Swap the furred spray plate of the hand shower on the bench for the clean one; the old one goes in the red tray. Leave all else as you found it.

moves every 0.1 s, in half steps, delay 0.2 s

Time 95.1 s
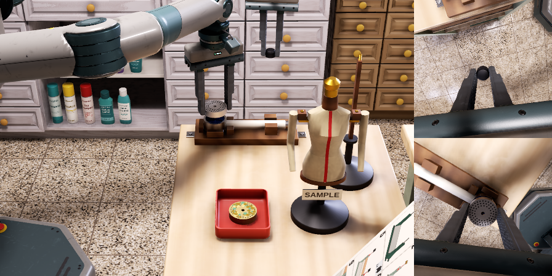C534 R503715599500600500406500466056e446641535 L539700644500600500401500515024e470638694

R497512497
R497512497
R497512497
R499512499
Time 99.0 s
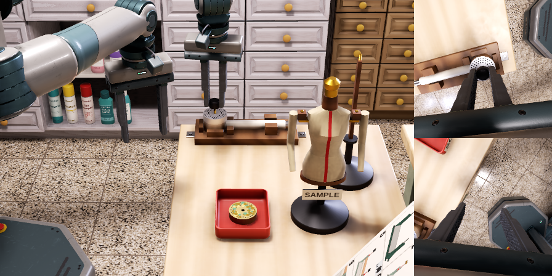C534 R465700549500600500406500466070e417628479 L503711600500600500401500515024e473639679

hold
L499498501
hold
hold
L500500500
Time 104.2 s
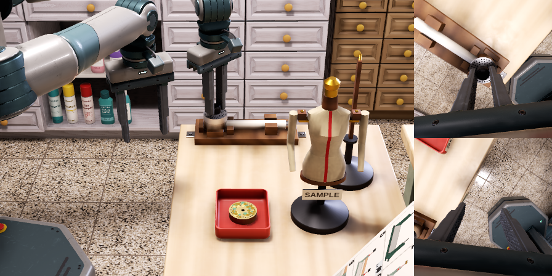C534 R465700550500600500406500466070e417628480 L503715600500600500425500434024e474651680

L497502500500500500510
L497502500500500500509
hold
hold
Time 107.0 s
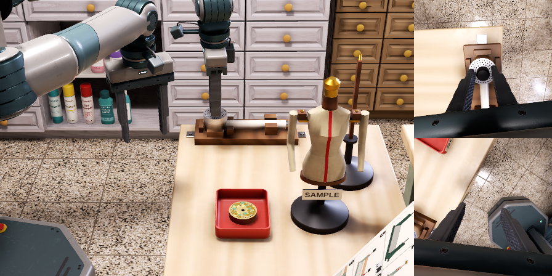C534 R465700550500600500406500466070e417628480 L503715600500600500483500599033e473645680

L499498501500360500500
L499498501499360499500e500490494
L499498501499384499467
L499498501500428500500
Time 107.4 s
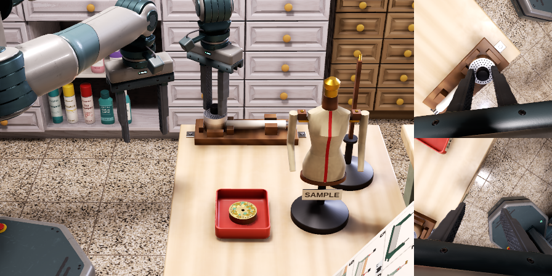C534 R465700550500600500406500466070e417628480 L503715600500600500416500554033e473643680

L497498500
hold
L497498500500524500500
L497498500500570500500
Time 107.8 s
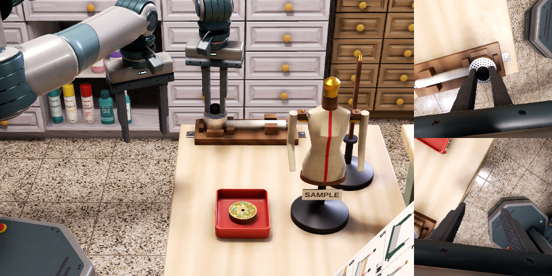C534 R465700550500600500406500466070e417628480 L503715600500600500401500515025e473642680

L499498501500610500500e501510499
L499498501500632500500
L499498501500638500500
L499498501500640500500e503516497
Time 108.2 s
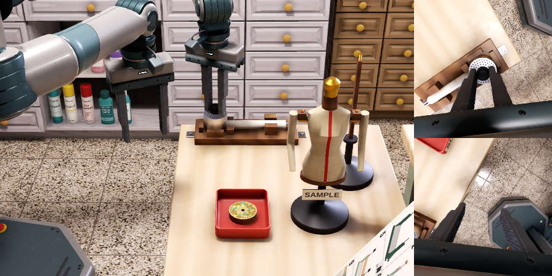C534 R465700550500600500406500466070e417628480 L503715600500600500416500554024e473643680

L497498500500640500500
L497498500500640500500
L497498500500640500500e501510496
L497498500500640500500
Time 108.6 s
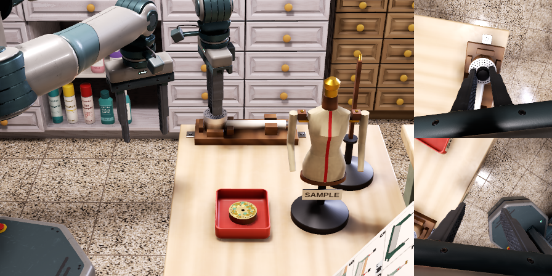C534 R465700550500600500406500466070e417628480 L503715600500600500483500599024e473645680

L497498500500640500500
L497498500500640500500e501508496
L499498501500640500500
L499498501500640500500
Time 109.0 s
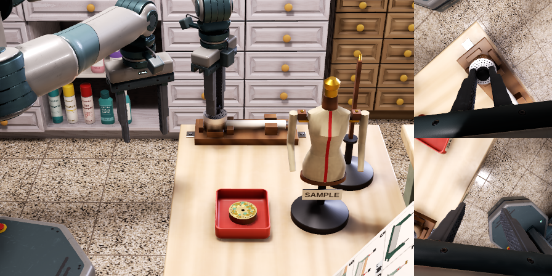C534 R465700550500600500406500466070e417628480 L503715600500600500562500579024e474646680

L499498501500640500500
L499498501500640500500e501510496
L497498500500640500500
L497498500500640500500
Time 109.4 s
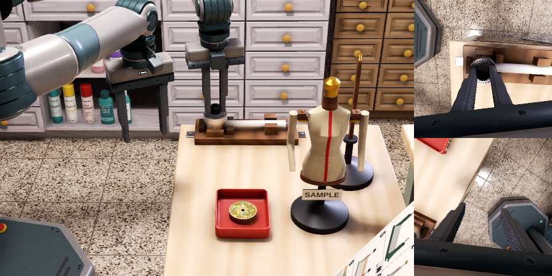C534 R465700550500600500406500466070e417628480 L503715600500600500600500507024e474648680

L497498500500640500500e501510496
L497498500500640500500
L497498500500640500500e500502497
L497498500500640500500
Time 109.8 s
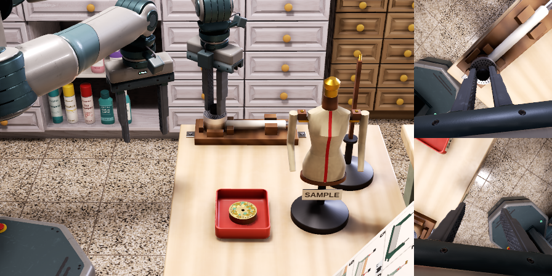C534 R465700550500600500406500466070e417628480 L503715600500600500573500431024e474649680

L499498501500642500500
L499498501500642500500
L499498501500640500500e501508496
L499498501500640500500
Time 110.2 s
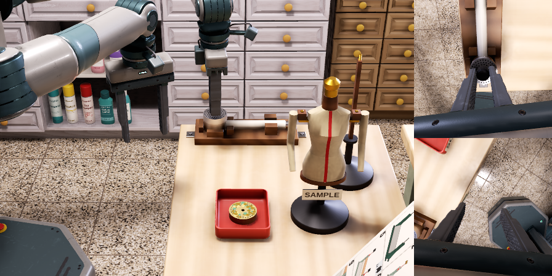C534 R465700550500600500406500466070e417628480 L503715600500600500497500400024e474650680

L499498501500616500500
L497498500500572500500
hold
hold
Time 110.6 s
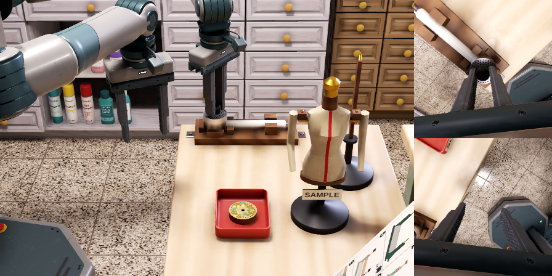C534 R465700550500600500406500466070e417628480 L503715600500600500429500429024e474651680

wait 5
L497498500
hold
hold
L497498500500500500510
L497498500500500500509
hold
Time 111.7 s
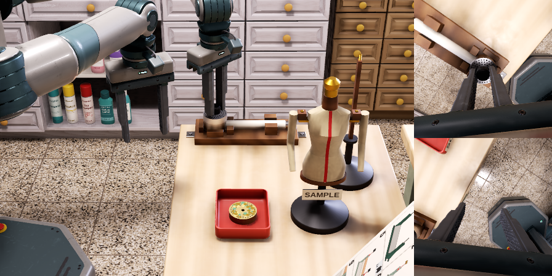C534 R465700550500600500406500466070e417628480 L503715600500600500424500435024e474651680

hold
L499498501500476500500
L499498501500430500500e500496497
L499498501500390500500
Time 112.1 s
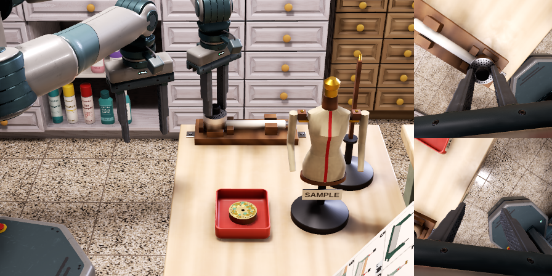C534 R465700550500600500406500466070e417628480 L503715600500600500424500435033e474651680

L499498501500368500500
L497498500500362500500e500494497
L497498500500360500500
L497498500500360500500
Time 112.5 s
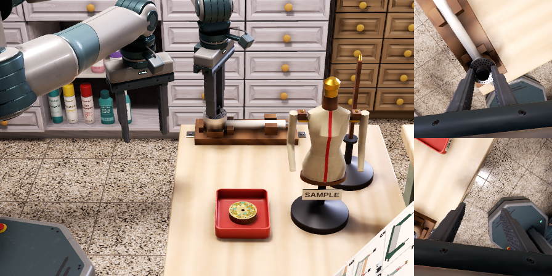C534 R465700550500600500406500466070e417628480 L503715600500600500467500406033e474651680

L499498501500360500500e500496497
L499498501500360500500
L499498501501360499500
L497498500501360499500e500494494
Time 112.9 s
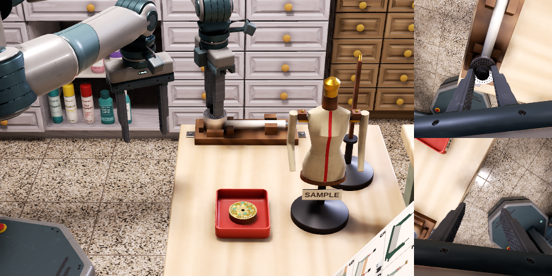C534 R465700550500600500406500466070e417628480 L503715600500600500548500412033e474650680

L497498500500360500500
L497498500500360500500
L499498501500360500500e501496493
L499498501500360500500
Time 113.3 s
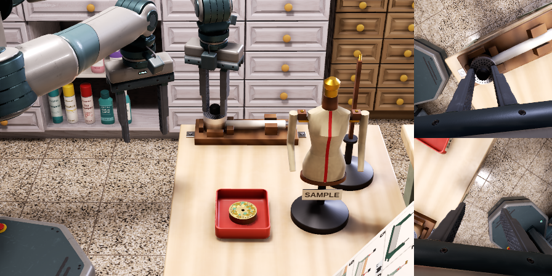C534 R465700550500600500406500466070e417628480 L503715600500600500597500476033e474648680

L499498501500360500500e500488494
L497498500500360500500
L499498501500360500500
L499498501500360500500
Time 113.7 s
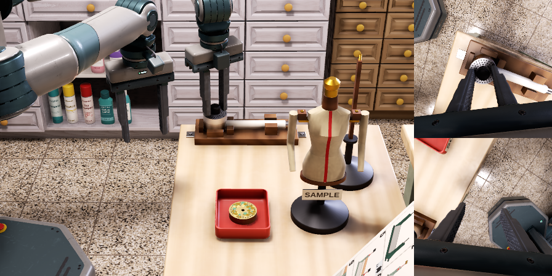C534 R465700550500600500406500466070e417628480 L503715600500600500583500556033e474647680

L499498501500360500500e500492494
L499498501500360500500
L499496499499360499500
L497498500500360500500e500492494
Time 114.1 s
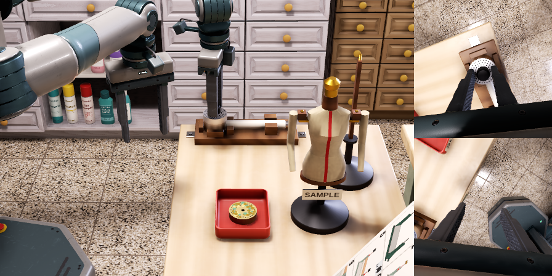C534 R465700550500600500406500466070e417628480 L503715600500600500514500599033e474646680

L497498500500360500500
L499498501500360500500
L499498501500360500500e500492494
L499498501500384500500
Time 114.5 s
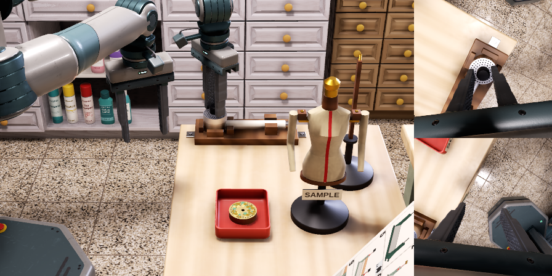C534 R465700550500600500406500466070e417628480 L503715600500600500436500577033e473644680

L497498500499428499500
L497498500
hold
L499498501500500500467
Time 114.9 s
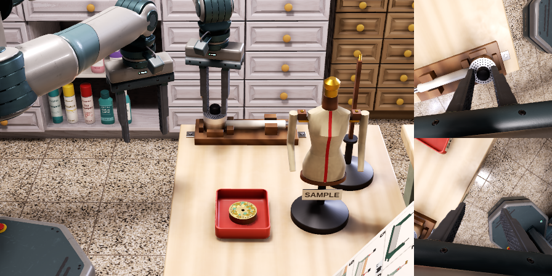C534 R465700550500600500406500466070e417628480 L503715600500600500402500519033e473642680

hold
hold
hold
L497498500500524500500
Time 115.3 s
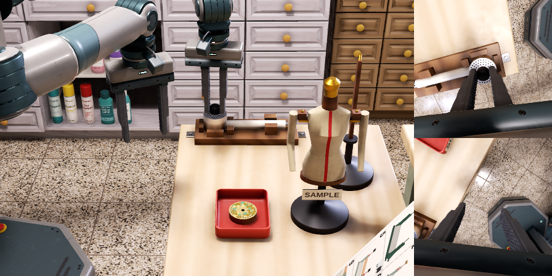C534 R465700550500600500406500466070e417628480 L503715600500600500401500515025e473642680

L497498500500568500500
L497498500500608500500e503510494
L499498501500632500500
L499498501500638500500
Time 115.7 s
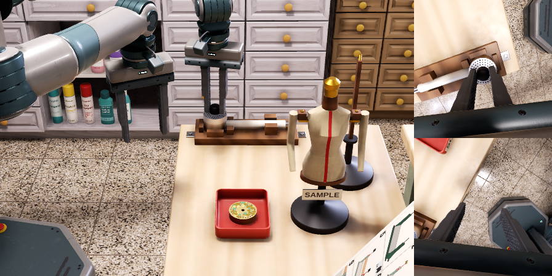C534 R465700550500600500406500466070e417628480 L503715600500600500404500529025e473643680

L499498501500640500500e503514494
L499498501500640500500
L497498500500640500500
L497498500500640500500e501508496
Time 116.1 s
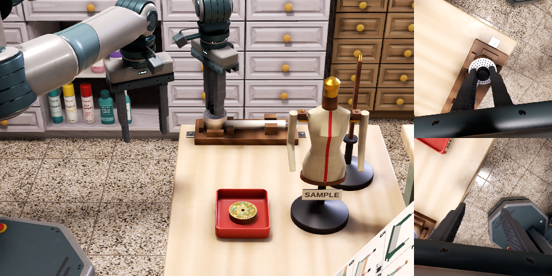C534 R465700550500600500406500466070e417628480 L503715600500600500454500589025e473645680

L499498499500640500500
L499498499500640500500
L499498499500640500500
L497498500500640500500e501510496
